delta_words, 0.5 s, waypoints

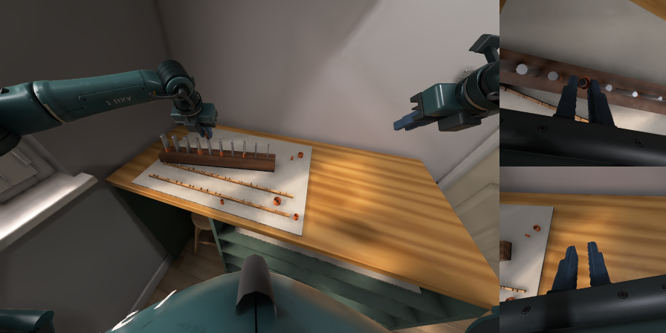R 360 186 351, 2 76 64, 100 0 -2, 15. L -143 285 479, 7 88 47, 99 -1 -12, 15. Base. Head 1 42. Camera 418, 0 67 74, 100 0 0

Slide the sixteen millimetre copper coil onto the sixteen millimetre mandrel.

R right 0 L down 15 tipaway 0 close 15 B500500500
